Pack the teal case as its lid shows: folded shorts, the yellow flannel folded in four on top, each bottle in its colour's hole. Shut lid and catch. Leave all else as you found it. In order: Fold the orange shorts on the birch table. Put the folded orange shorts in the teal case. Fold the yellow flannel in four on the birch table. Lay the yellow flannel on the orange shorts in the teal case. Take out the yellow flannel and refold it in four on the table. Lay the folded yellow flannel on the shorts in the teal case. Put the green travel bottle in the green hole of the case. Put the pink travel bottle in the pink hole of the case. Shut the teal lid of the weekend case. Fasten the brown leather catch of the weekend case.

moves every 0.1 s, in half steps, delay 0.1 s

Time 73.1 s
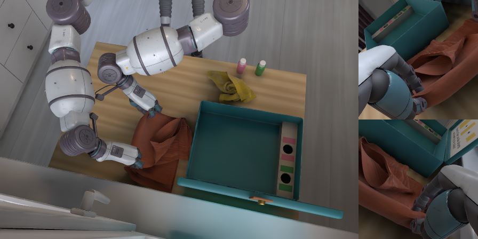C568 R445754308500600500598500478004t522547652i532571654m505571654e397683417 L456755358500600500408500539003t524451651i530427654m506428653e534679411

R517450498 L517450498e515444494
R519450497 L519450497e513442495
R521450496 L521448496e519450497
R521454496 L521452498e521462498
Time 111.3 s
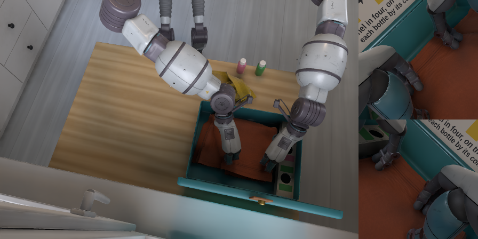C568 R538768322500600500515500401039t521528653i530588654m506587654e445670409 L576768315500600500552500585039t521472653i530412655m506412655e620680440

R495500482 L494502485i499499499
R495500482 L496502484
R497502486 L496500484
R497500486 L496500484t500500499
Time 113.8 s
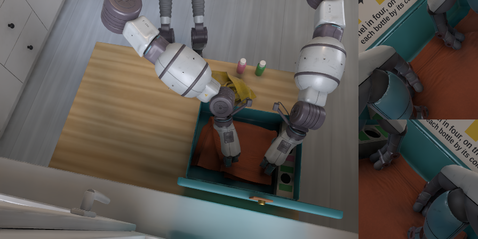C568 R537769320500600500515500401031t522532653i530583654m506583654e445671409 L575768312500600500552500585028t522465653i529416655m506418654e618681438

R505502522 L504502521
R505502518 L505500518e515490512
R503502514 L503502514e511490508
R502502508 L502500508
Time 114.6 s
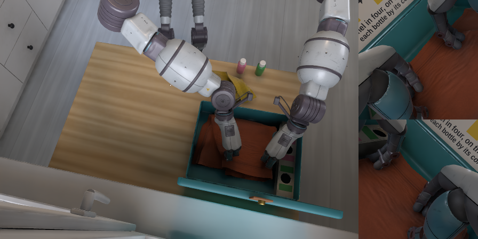C568 R538769325500600500515500401031t522532653i530583654m506583654e443669409 L576768318500600500552500585028t522466653i529416655m506418654e622679442

R500492500i500501500m500501500 L499492503
R498480501 L499482503
R494468501500502500500i500502500m500502500 L496470502
R487464502500504500500i500499500m500499500 L490464503
R477472503500512500500t500501500m500499500e484474499 L481470503t500503501i500499500m500497500
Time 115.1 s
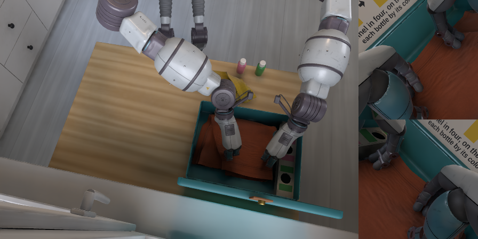C568 R538765325500600500514500401032t522532653i530584654m506584654e442667409 L576765318500600500552500585028t522466653i529416655m506418654e623678443

R468484503500522500500t501509499i500494499m500497500e487478500 L474484502t500506501i500496500m500494500
R459496503500526500500t500501500i500498500e484486499 L468494499
R455498500500526500500t500502500i500497500m500496500e484486499 L465496498
R452498502501524502500t499501501i500498501e478490500 L463498499
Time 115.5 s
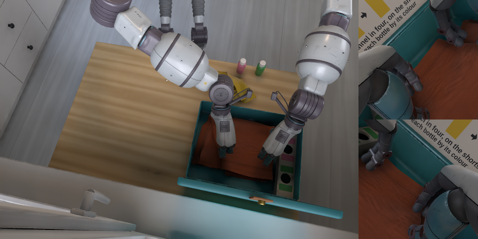C568 R532761326501600500502500400024t522537652i530580654m506582654e439662409 L571760318500600500552500585037t522470654i529413655m506413654e623675442

R454498503501524502500t499502501i500496501m500496501e480492501 L463498499
R455506505501520502500t499503500i500496500m500496500e479496502 L463506499
R458512501500514500500t500504500i500496500m500495500e478502500 L465512498
R465526502500510500500t500503499i500497499m500499499e482510500 L470524499
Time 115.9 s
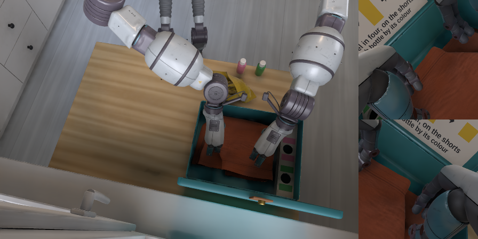C568 R522761327500600500485500401020t521537653i530577655m506578655e434661409 L564760318500600500552500585039t522472654i529412655m506412654e621674440

R474538502501508502500t501509498i500493498m500498499 L479534499
R487532502t500500501i500499500m500499500 L488530499
R496524500t500498500m500501500e494530501 L496524500
R500512500t500505499i500497499m500498500e494522501
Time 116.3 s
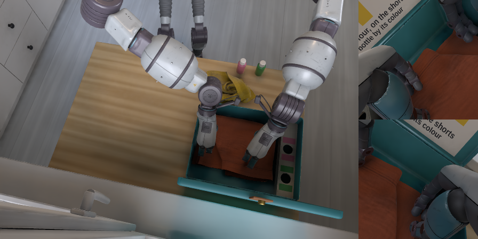C568 R516767327500600500480500402009t522543652i530572654m506575654e432664409 L559766318500600500552500585039t522472654i529412655m506412654e618677438

R498506501t501511497i500492498m500496499e500508500
R500500500e498500501 L500500500
hold
Rt499492502i500507502m500503501
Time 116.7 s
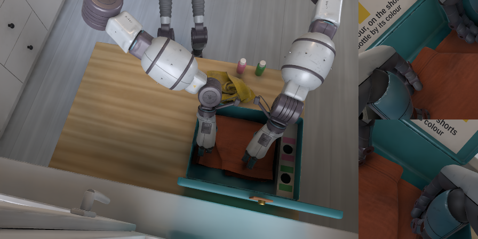C568 R516768327500600500480500402000t522550651i530567653m506572653e431666409 L559767318500600500552500585039t522472654i529412655m506412654e618677438

hold
Rt499492502
Lt500500499
Ri500501500
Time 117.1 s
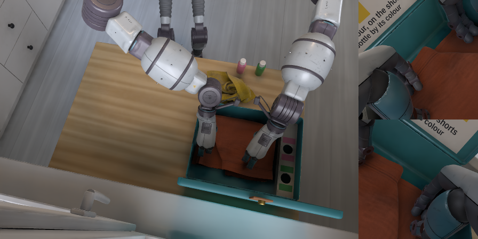C568 R516769327500600500480500402010t521543652i530573655m506574654e431667409 L559767318500600500552500585039t522472654i529412655m506412654e618677438

hold
R500502500
R500500500
hold
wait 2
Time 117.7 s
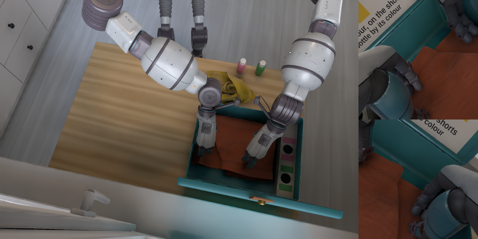C568 R516769327500600500480500402012t521542653i530574655m506574654e431667409 L559767318500600500552500585039t522472653i529412655m506412654e618677438

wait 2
R500504500
R500506500
R500506500
R500504500
R500506500
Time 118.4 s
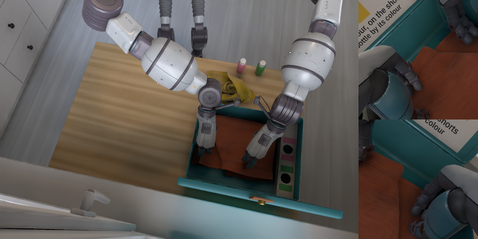C568 R516770327500600500480500402012t521542653i530574655m506574654e431667409 L559767318500600500552500585039t522472653i529412655m506412654e618677438

R500506500
R500506500
hold
Rt500500501
R500506500m500500501
hold
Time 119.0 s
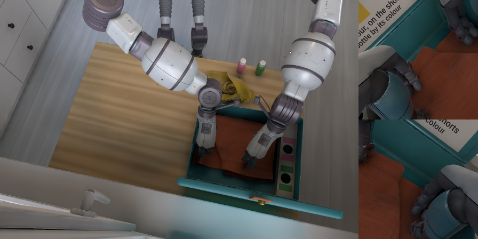C568 R516770327500600500480500402012t521542653i530574654m506574654e431668409 L559767318500600500552500585039t522472653i529412655m506412654e618677438

Ri500501500
hold
hold
Rm500501500
hold
Rt500499500
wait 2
Ri501500501 L500502496
Rt500499500 L498504492
L497504486
L497502481t500500501
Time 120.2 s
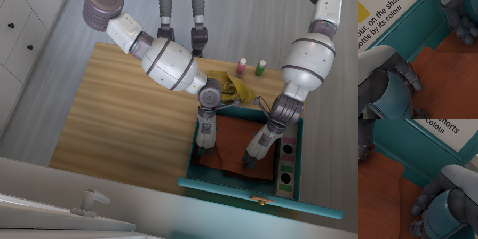C568 R516770327500600500480500402012t521542653i530574655m506574654e431668409 L559767317500600500552500585039t522472653i529412655m506412654e617678437

Ri500501500 L497502481
R500506500 L495502482i501500500
L497502481
Rt500499500 L497502481
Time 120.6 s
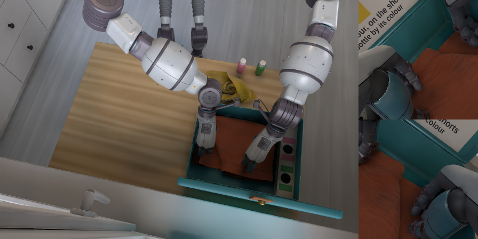C568 R516770327500600500480500402012t521542653i530574655m506574654e431668409 L558768314500600500552500585040t522473654i530412655m506412654e614679435

Ri499501500 L497502486
L497500490
Lt499498499
Rt500499500 L501502497
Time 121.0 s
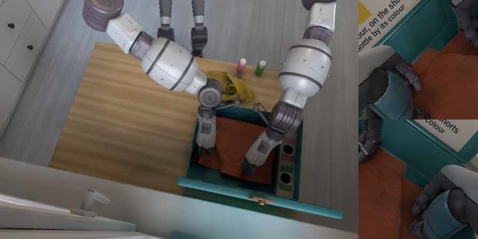C568 R516770327500600500480500402012t521542653i530574655m506574654e431668409 L557767311500600500552500585040t522473654i530412655m506412654e612680434

Rm499501501 Li499500500m499500501
hold
hold
Ri501501500m500501500 Lt500499500m500499500
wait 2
L500502496
L499500494
L499500489
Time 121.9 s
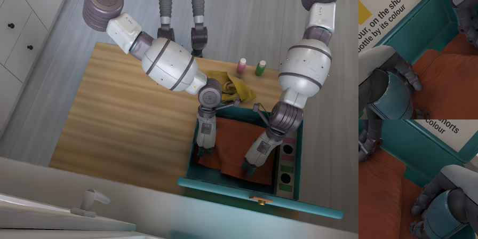C568 R516770327500600500480500402012t521542653i530575654m505574654e431668409 L557767311500600500552500585039t521472653i529413654m505412655e611680433

Rm501501501 L498500487i501499500
L498502487
L496502488t500501500
Rt500499501 L496502488m501499499
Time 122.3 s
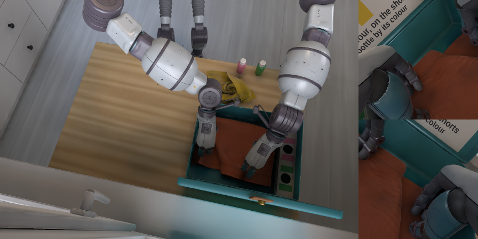C568 R516770327500600500480500402012t522542653i530575654m506574655e431668409 L557767309500600500552500585039t521471653i530412654m505412655e610681432

Ri499500500 L495502487i499500500
L498502487
L498502487
Rm499501500 L499502489t500499500
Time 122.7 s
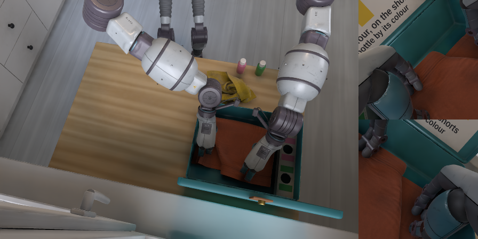C568 R516770327500600500480500402012t522542653i530575654m506574655e431668409 L556767307500600500552500585040t521473653i530412654m506412654e607682431

Lm500500501
Rt499498500 L500502496m499500501
Lt501499500
hold
Ri501500500
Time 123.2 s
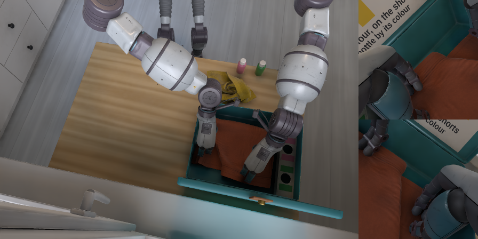C568 R516770327500600500480500402012t521542653i529574654m505574654e431668409 L556767305500600500552500585039t522472653i529413654m506412654e606682430

Lt500499500i501499501
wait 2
Ri500500501
Rm501501501 L500498500i500499500m500501500
Rt500498500 L500490500
L499482503e507480501
L499478512
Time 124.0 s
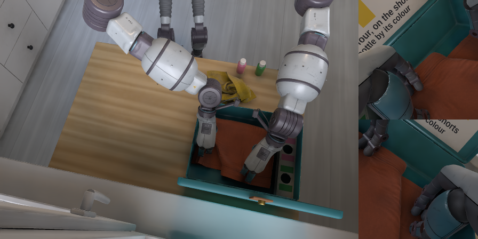C568 R516770327500600500480500402012t521541653i530574655m506574655e431668409 L556766305500600500552500585039t522471653i530412655m506412654e606682430

Ri500501500 L498480523t500501500m500499500
R500506500 L500488536
Rt500499501m499502501 L501498542
Ri500501500 L503502546i500501500
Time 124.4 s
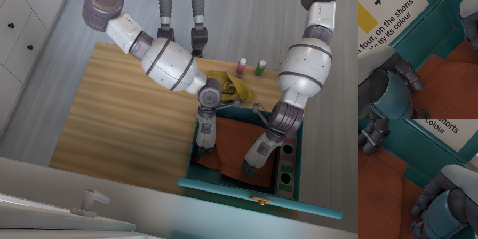C568 R516770327500600500480500402013t521541653i530574655m506574655e431668409 L556762310500600500552500585039t522472653i530412655m506412655e611677433

L502504544
Rt500499500m500502500 L503512537
Ri500501500 L502520526e515498512
Rt500499500 L501526515e505502504
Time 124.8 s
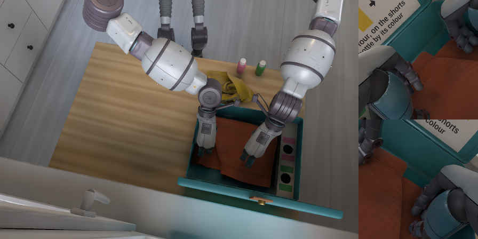C568 R516770327500600500480500402012t521541654i530574655m506574655e431668409 L556763318500600500552500585040t522472653i530412655m506412655e618676438

L500522504
L500514500
Rm500501501
hold
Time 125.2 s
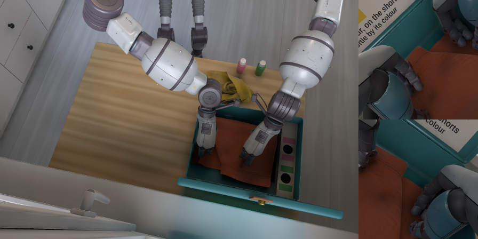C568 R516770327500600500480500402013t521541653i530574655m506575654e431668409 L557767320500600500552500585039t522472653i530413655m506412654e619676439

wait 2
Rm500501501
hold
L499504498
hold
Rm500501500
hold
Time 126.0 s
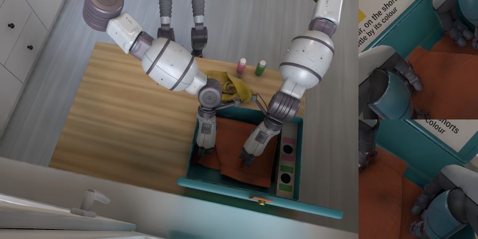C568 R516770327500600500480500402013t521541653i530574655m506575655e432668409 L557767320500600500552500585039t522472653i530413655m506412654e619677438

Ri499501500 Lt500499500i499499499
L501502497
Rm499500500 L501502493
Ri500501500 L501500488
Rt499500500 L499500485
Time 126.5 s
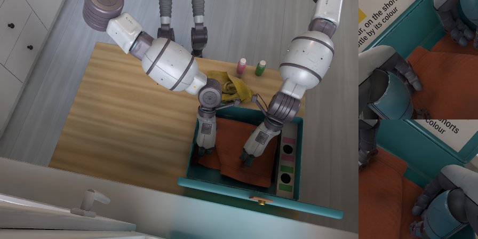C568 R516770327500600500480500402013t521541653i529574654m505575654e432668409 L557767320500600500552500585039t522472653i529412654m506412654e618677438

L498502483t499500500
Ri501501500 L497502481
Rm501500501 L497502481
Rt500500501i501501501 L495502482
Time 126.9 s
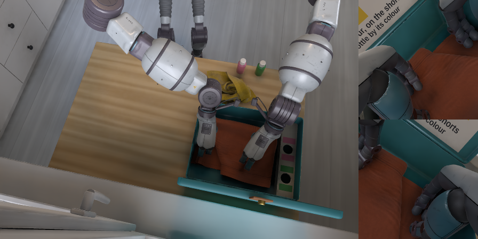C568 R517770327500600500480500402013t521542653i530575654m505574654e432668409 L556767316500600500552500585040t521472653i529412654m506412654e616678436

L497502481
Ri500500501 L497500481
Rt500499500 L497500481t500499500
R500508500 L495502482
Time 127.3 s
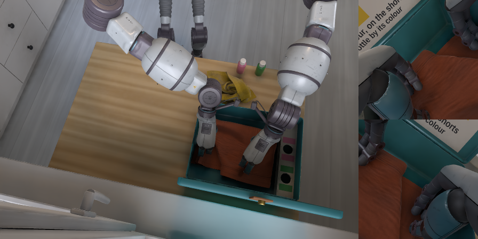C568 R516770327500600500480500402012t521542654i530574655m506574655e432668409 L556767313500600500552500585040t521472653i529412654m506412654e613679434

Rt500499499 L495502482
Rm500501500 L496502484
R500506500i500501500 L499502485i501500501
L498502487m501500500
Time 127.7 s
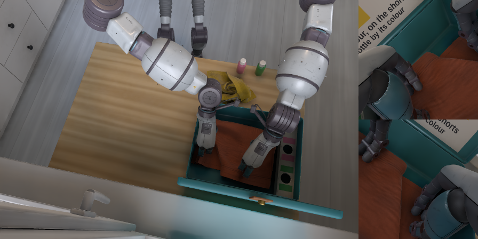C568 R516770327500600500480500402012t521542653i530574655m506574655e432668409 L555767310500600500552500585040t521472653i529412654m506412654e609680432

Rm500501500 L498502492
hold
Ri500501500
hold
Lm499500500
Li499500499
L499494498e501488497
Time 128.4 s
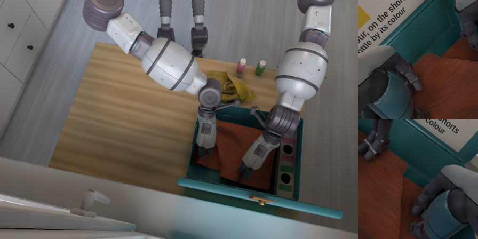C568 R516770327500600500480500402013t521542653i530574655m506575654e432668409 L555767308500600500552500585039t521472653i530413655m506412654e608681431

L502480499
R498506501 L503462501i500499500
Rt500500501 L506446504
L512442510
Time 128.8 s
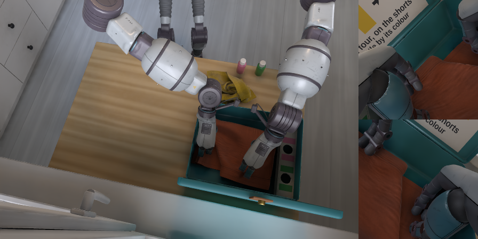C568 R516770327500600500480500402013t521542653i530574655m506574654e431668409 L555763308500600500552500585039t521472653i529413654m506412654e609678431

L519440515
Rt500499500 L525448523e534466523
R500506500 L529452526e536464526
L535458529
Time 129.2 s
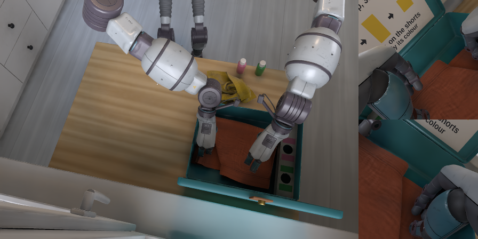C568 R516770327500600500480500402012t522542653i530575655m506575654e431668409 L559750312500600500552500585039t521472653i530412654m506412654e615672435

Ri499500500 L537464533
L539468536
Rm500500501 L540472538
L537478533
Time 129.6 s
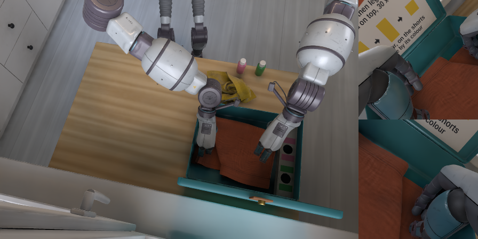C568 R516770327500600500480500402013t522542653i529574654m506575654e431668409 L567743319500600500552500585039t521472653i530412654m506412654e624667442

Ri501500500 L529484526
L516492514
hold
hold
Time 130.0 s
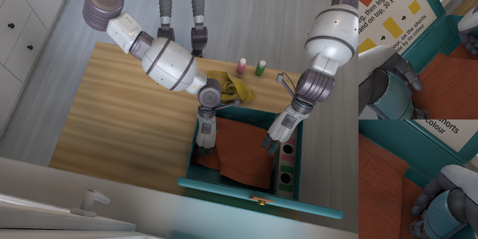C568 R516770327500600500480500402012t522542653i530574654m506574655e431668409 L572740324500600500552500585039t521472653i530412654m506412654e630665448

Rm499500500 L500502500
R500500500t499498500m499501499
R502492499i500501500m500502499
R502480499m500502500
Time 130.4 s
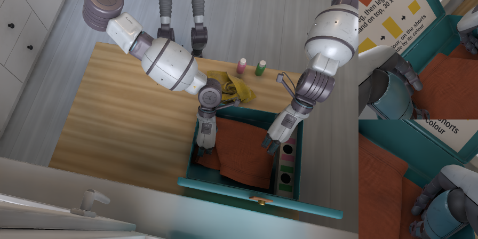C568 R516770327500600500480500402012t522541653i530574654m505574654e431668409 L572740324500600500552500585039t521472653i530412654m506412654e630665448

R503458501t500496500i500503500m500503500
R503434501500498500500t500499500i500501500m500501500e489456501
R503422505500494500500t500498500i500503500m500503500e485446501
R503420510500492500500t501500500i500501500m500501500
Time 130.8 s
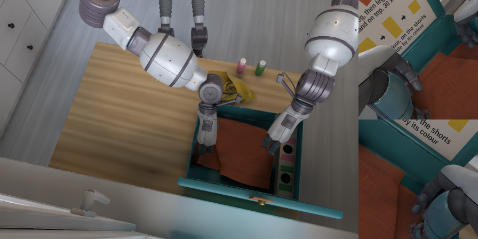C568 R517762327500600500480500402018t521538653i530576654m505577654e430663409 L572740324500600500552500585039t521472653i530412654m506412654e630665448

R499424516502490499500t500498500i500503500m500503500 L500502500
R498422519502488499500t500499500i500501500m500501500e467452506
R499436530502484499500t500497500i500503500m500503500e468450507
R500452543500478500500t500499500i500501500m500501500e460458509
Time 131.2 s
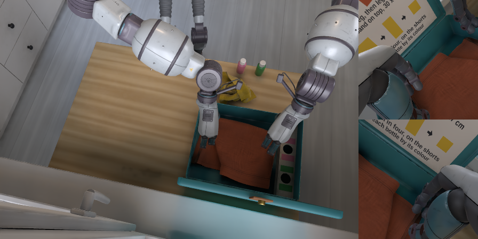C568 R517744330500600500488500401022t521537653i530579654m505579654e424653410 L572740324500600500552500585039t521472653i530412654m506412654e630665448

R498470557500474500500t500497500i500503500m500502500
R493484569503474501500t500499500i500501500
R491490574503476501500t500498500i500502500m500502500e446478512
R490492577502476499500e446478514
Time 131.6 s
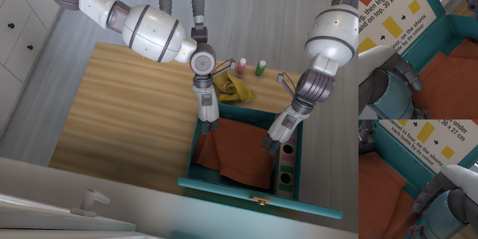C568 R516738343500600500506500400026t521535653i530581654m505581654e415646412 L572740324500600500552500585039t521472653i530412654m506412654e630665448

R489496580502478499500t500498500i500502500e449484515
R491492579500480500500t500499500i500501500e454486515
R492498581503480501500t500499500i500501500m500501500e460488514
R493500578503480501500e460490514
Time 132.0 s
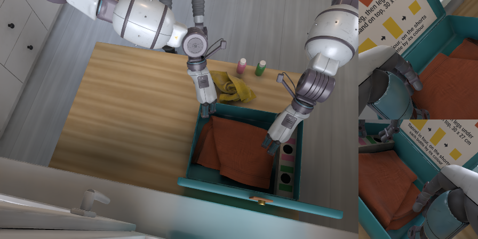C568 R514737359500600499521499402029t521533653i530583654m505582654e404642415 L572740324500600500552500585039t521472653i530412654m506412654e630665448

R495498577503480501500t501499500i500501500e466490513
R498500580502480499500e468494512
R504500579502478499500t500498500i500501500m501501500e476494510
R509504579500476500500t500499500e480492508
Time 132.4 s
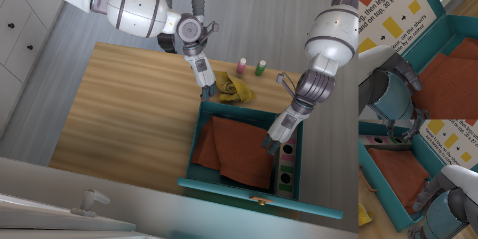C568 R513737375500600500535500406030t521533653i530584654m505583654e397641418 L572740324500600500552500585039t521472653i530412654m506412654e630665448

R512510577501474502500t500499500i500501500m500502500
R513516574501474502500
R513528574503474501500t500498500i500502500e493516499
R514532571502476499500t500499500i500501500e501516497
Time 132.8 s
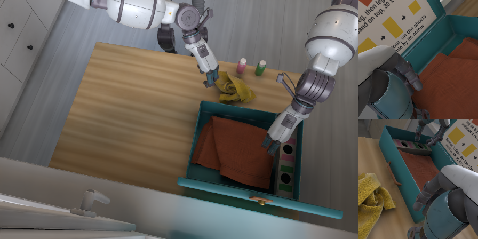C568 R515738389499600499549500413033t521532653i530584654m506585654e394641419 L572740324500600500552500585039t521472653i530412654m506412654e630665448

R515536569502476499500t500498500i500501500m500501500e502516495
R517538568502476499500t500499500
R514536558502480499500
R511528544502486499500
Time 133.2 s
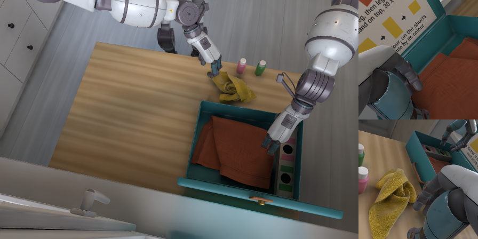C568 R519746405500600500565500424035t521530653i530586654m505586654e395645418 L572740324500600500552500585039t521472653i530412654m506412654e630665448

R507516523500492500500
hold
R501502502
hold
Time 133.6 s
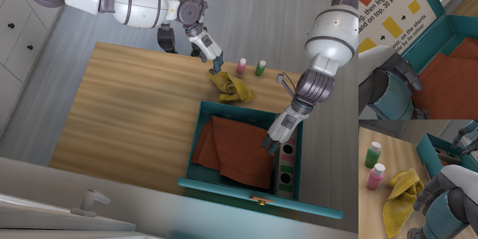C568 R520749409500600500569500427036t521530653i530586654m505586654e395648417 L572740324500600500552500585039t521472653i530412654m506412654e630665448

hold
R504506500
R510514502500498500500
R516528505500496500500e522512491
R520540508500494500500e526522489
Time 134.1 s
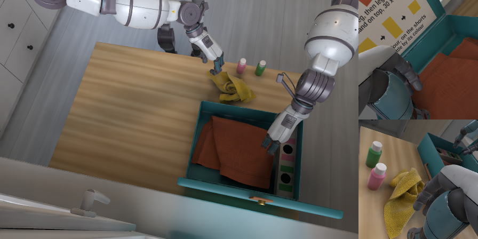C568 R521751409500600500569500428036t521530653i530586654m505586654e396650417 L572740324500600500552500585039t521472653i530412654m506412654e630665448

R520548508501494502500
R514550506
R509552504500496500500
R503554501e503546496
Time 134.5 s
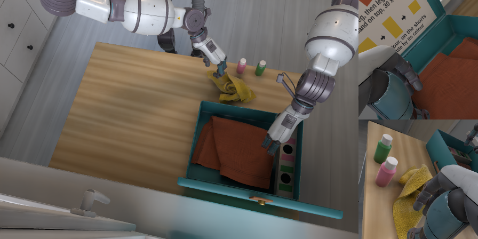C568 R525761411499600500572501430036t521530653i530586654m505586654e401655414 L572740324500600500552500585039t521472653i530412654m506412654e630665448

R499546498e504536498
R498534501e502526499
R500520500e502514499
R500510500
